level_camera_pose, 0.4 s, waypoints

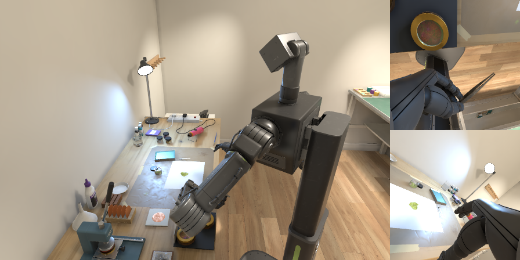R 133 771 1179, -27 93 25, -68 -37 63, 81, tips 13 -10 103, 20 89 104, 6 90 105, -9 34 55, -18 33 50. L 113 783 870, 85 0 52, -9 -99 15, 2, tips 12 -32 105, 20 -47 105, 5 -46 105, -8 -34 52, -18 -33 47. Base. Camera 1693, -1 46 89, 100 3 0
R533693545473593525432463563081t500500500i500500500m500500500r500500500l500500500 L528696467585500552491401515002t500500500i500500500m500500500r500500500l500500500 B500500500

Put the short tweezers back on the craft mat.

R533693545473593525431463563081t500500499i501500500r500500499 L528696467586501552492402515000t500496499i500502499m500501500 B500499393
